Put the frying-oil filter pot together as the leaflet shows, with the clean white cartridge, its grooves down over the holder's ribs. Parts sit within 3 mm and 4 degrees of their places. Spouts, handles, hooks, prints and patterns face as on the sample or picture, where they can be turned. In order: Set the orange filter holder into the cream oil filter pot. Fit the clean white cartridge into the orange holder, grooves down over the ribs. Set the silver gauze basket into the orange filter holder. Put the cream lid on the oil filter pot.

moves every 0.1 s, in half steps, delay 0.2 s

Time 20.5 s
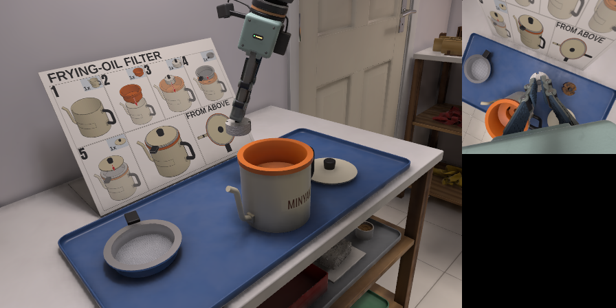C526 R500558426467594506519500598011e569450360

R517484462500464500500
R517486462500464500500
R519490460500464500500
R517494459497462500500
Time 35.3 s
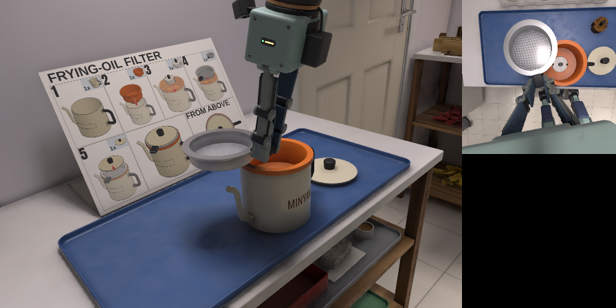C526 R508553372482597513560500580021e548479280

R524488503500526500500
R526490506500516500500
R521494506500508500500
R510496505
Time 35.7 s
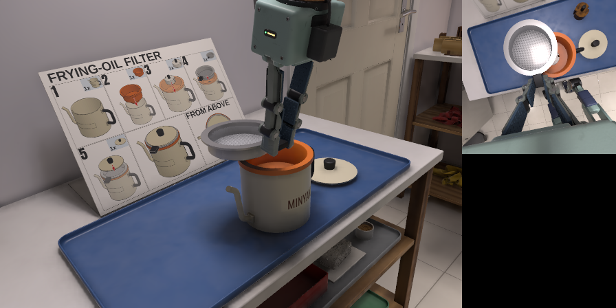C526 R514551372485597517576500565021e548484276

hold
R500500500
hold
hold
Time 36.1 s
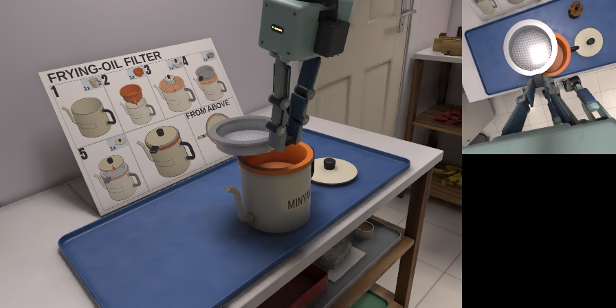C526 R515550373486598517577500564021e548484276

R515502505
R535504510
R549508514
R547512515
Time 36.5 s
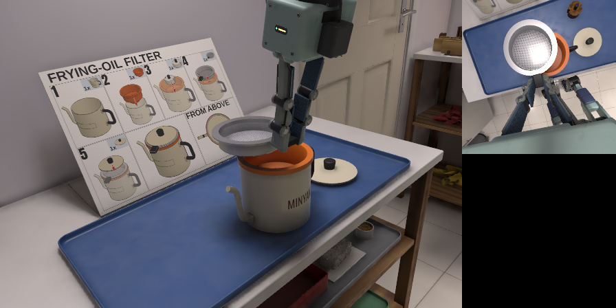C526 R518551373486598517577500564021e548484276

R533520511
R518526506502500499500
R508530501
R503530500
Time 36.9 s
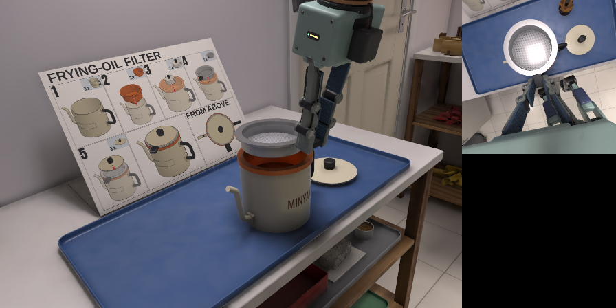C526 R525554376485597517577501564021e549482277

R501528502
R500526500
R500522500
R500518500
